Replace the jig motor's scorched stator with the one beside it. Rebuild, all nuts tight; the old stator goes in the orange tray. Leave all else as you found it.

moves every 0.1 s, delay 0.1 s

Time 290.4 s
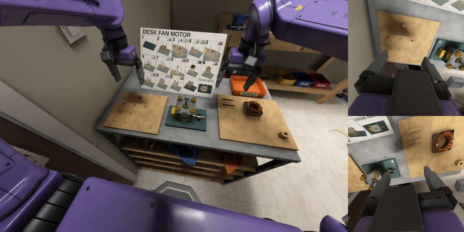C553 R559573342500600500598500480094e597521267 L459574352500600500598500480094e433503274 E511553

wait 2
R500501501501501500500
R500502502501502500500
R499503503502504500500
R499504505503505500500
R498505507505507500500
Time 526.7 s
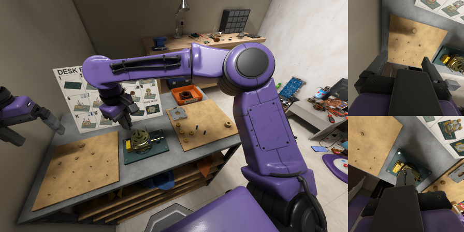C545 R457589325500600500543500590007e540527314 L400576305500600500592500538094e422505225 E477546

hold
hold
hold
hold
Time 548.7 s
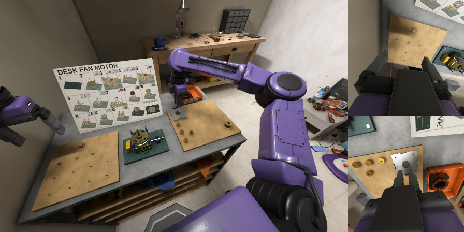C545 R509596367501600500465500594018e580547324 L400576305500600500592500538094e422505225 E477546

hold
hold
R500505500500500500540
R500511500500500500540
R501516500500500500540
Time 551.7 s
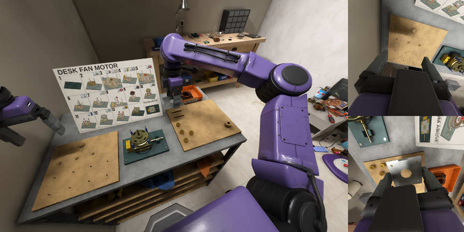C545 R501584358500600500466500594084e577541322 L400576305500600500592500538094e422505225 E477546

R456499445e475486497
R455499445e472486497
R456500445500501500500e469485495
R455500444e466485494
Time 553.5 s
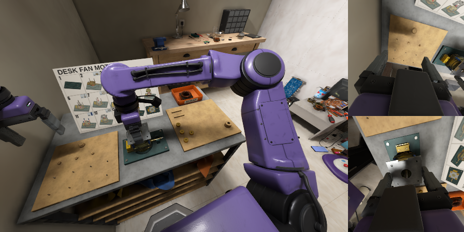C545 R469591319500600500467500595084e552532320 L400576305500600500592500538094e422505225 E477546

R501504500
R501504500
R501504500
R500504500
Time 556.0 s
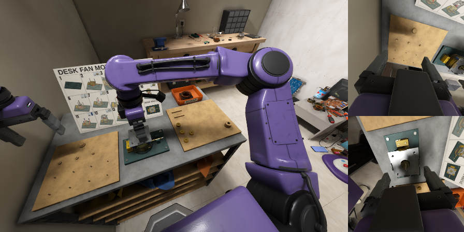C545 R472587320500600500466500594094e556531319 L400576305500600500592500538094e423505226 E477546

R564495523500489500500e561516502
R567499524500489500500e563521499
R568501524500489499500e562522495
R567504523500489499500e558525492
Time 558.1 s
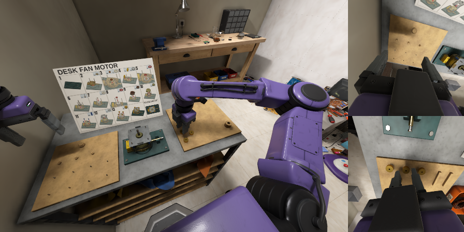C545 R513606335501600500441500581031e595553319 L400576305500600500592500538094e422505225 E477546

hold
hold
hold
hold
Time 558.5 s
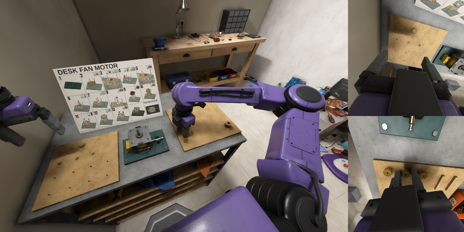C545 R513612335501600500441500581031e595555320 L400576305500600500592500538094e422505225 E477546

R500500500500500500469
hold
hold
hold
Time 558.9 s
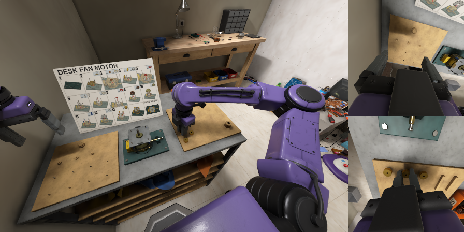C545 R513612335500600500441500581021e595555320 L400576305500600500592500538094e422505225 E477546

R500498500500498500500
R500484500500488500500
R500467500500476500500
R499448500500459500500
R499437499500446500500e495486498
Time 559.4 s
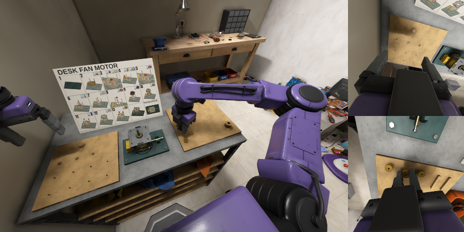C545 R513606335500600500430500571021e595554319 L400576305500600500592500538094e422505225 E477546

R495436497500438500500e490487501
R491443494500435500500e486489504
R485458491500431500500e481494508
R480473488500427500500e477500512
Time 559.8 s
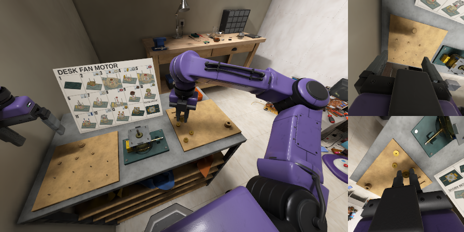C545 R511587334500600500401500514021e593550319 L400576305500600500592500538094e422505225 E477546

R474486484499425500500e473507516
R470494482499424500500e469511518
R467498480500424500500e465515519
R466499479500424500500
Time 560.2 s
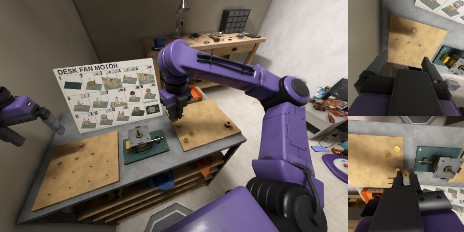C545 R504582329500600500422500437021e585550323 L400576305500600500592500538094e422505225 E477546

R465500479500424500500
R465500479500424500500
R465500479499423501500
R466500478499423501500
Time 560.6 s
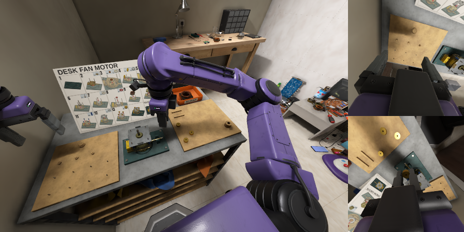C545 R493582323501600500494500400021e573555329 L400576305500600500592500538094e422505225 E477546

R466500478499423501500
R467502479500426500500
R473509483500439500500
R480517488500456500500
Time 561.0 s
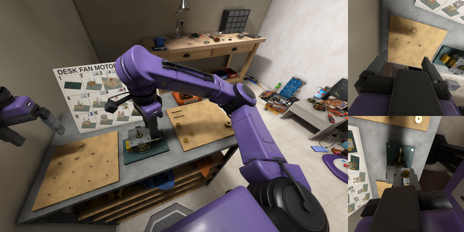C545 R482582316500600500569500428021e558561332 L400576305500600500592500538094e422505225 E477546

R489520493500474501500
R496519497500487501500
R499512499
hold
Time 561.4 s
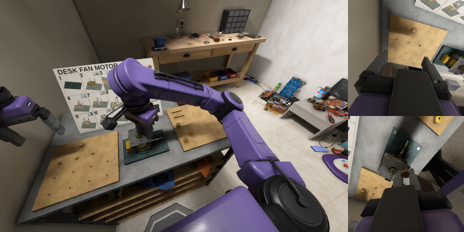C545 R478588314500600500588500452021e552569332 L400576305500600500592500538094e422505225 E477546

hold
hold
hold
R500502500
R500503500
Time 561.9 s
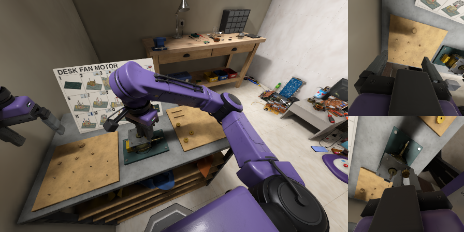C545 R478589314500600500588500453021e552570333 L400576305500600500592500538094e422505225 E477546

R500505500
R500506500
R500508500
R500508500
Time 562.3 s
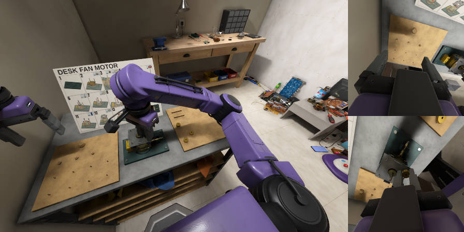C545 R478590314500600500588500453021e552572333 L400576305500600500592500538094e422505225 E477546

hold
hold
R500502500
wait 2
R500502500500524500500
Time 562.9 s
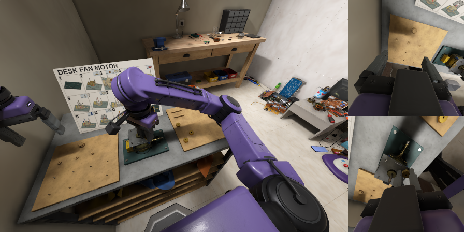C545 R478592314500600500588500453021e552573333 L400576305500600500592500538094e422505226 E477546

R500502500500548499500
R500502500500568499500e512476500
R500502500500575499500
R500502500500578500500
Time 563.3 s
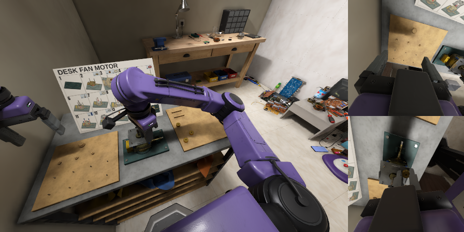C545 R478592314500600500564500424021e553569333 L400576305500600500592500539094e422505226 E477546

R500502499500579500500e513469496
R500502499500580500500
R500502499499580500500
R500502499499580500500e510466491
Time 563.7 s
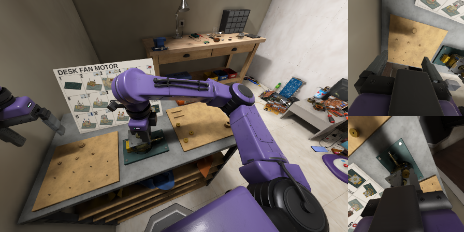C545 R478592314500600500496500400021e557559332 L400576305500600500592500538094e422505226 E477546

R500502499499580500500
R500502499499580500500e507468488
R500502499499580500500
R500502498499580500500e505468485
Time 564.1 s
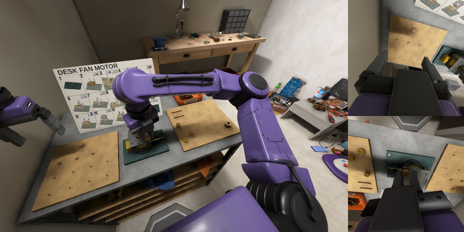C545 R478592314500600500416500446021e560548328 L400576305500600500592500538094e422505225 E477546

R500502498499580500500
R500502498499580500500e502468483
R500502498499580500500
R499502498499580499500e499468479
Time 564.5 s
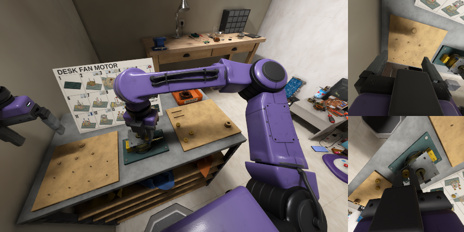C545 R478592314499600500404499529021e562537323 L400576305500600500592500539094e422505225 E477546

R499502498499580499500
R499502498499580499500e496469475
R499502498500580500500
R499502499500580500500e494470471
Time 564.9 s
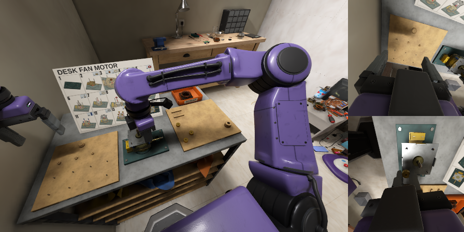C545 R478592314500600500459500591021e561527316 L400576305500600500592500538094e422505225 E477546

R499502499500580500500
R499502499500580500500e490471467
R499501499500580500500
R499501499500580500500e486473463
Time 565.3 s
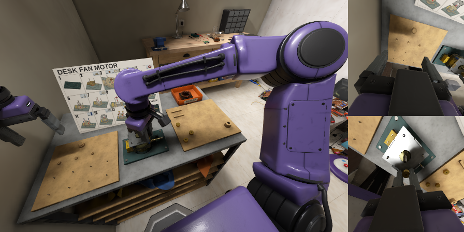C545 R478592314500600500533500594021e559518307 L400576305500600500592500539094e422505225 E477546

R499501499500581500500
R499501500500581500500e484479464
R499501500500580500500e488487474
R499501500500580500500e493494486
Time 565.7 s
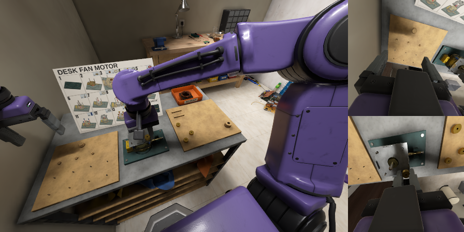C545 R478592314500600500597500526021e555510295 L400576305500600500592500538094e422505225 E477546

R500501500500580500500e496497493
R500501500500580500500e493494487
R500501500500580500500
R500501499500580499500
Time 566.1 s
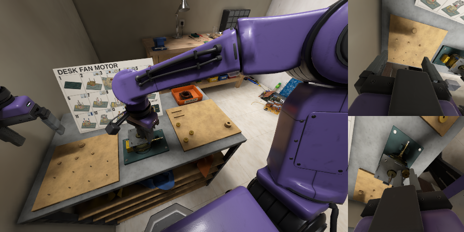C545 R478592314500600500583500444021e553508291 L400576305500600500592500539094e422505225 E477546

R500501499500576499500
R500501499500556499500
hold
R500501499500514500500
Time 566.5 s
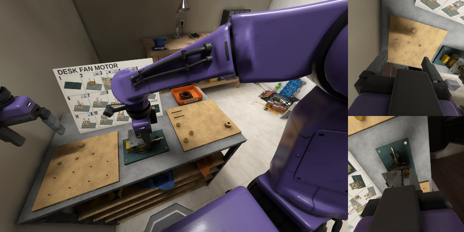C545 R478592314500600500524500403021e547504279 L400576305500600500592500538094e422505225 E477546

hold
hold
hold
R500501499500494500511
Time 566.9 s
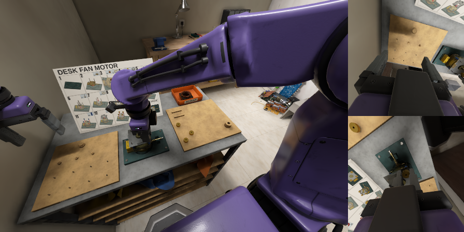C545 R478592314500600500505500400021e545504277 L400576305500600500592500538094e422505225 E477546

R500501499500485500500
R500501499500465500500
R500500500500445500500e518507531
R501500500500430500500
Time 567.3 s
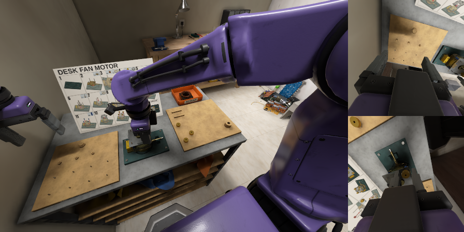C545 R478592314500600500518500402032e546504279 L400576305500600500592500538094e422505226 E477546

R501500501500422500500e524515545
R500500501500420501500
R500500501500419501500e521522545
R500500501500419500500
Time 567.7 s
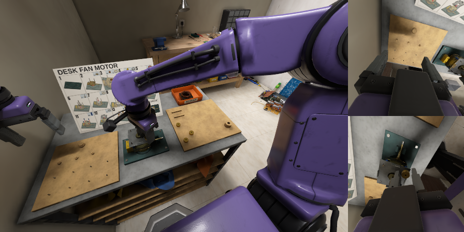C545 R478592314500600500583500444032e553508291 L400576305500600500592500538094e422505225 E477546

R500500500500419500500e515528542
R500500500500419500500
R500499500500419500500e511532538
R500499501500419500500
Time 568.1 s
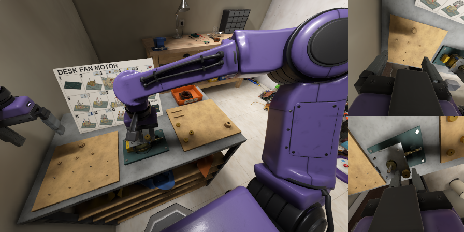C545 R478592314500600500596500529032e559516305 L400576305500600500592500538094e422505225 E477546

R500500501500419500500e507533533
R500500501500419500500
R500500500500419500500e503534528
R500500500500418500500
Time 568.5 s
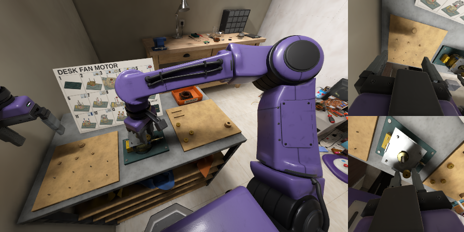C545 R478592314500600500548500588032e561526315 L400576305500600500592500539094e422505225 E477546

R500500500500418500500e500536524
R500500500500418500500
R500500500500419500500e497536520
R500500500500419500500
